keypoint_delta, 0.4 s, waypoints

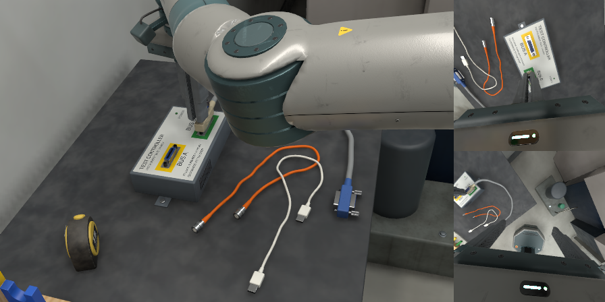R 271 235 853, 0 100 0, 88 0 47, 128. L -95 524 712, 0 100 0, -87 0 50, 7. Camera 622, -5 65 75, 100 8 0

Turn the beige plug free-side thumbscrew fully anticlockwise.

R500500500500500499500500499 L501500501492499504510499494
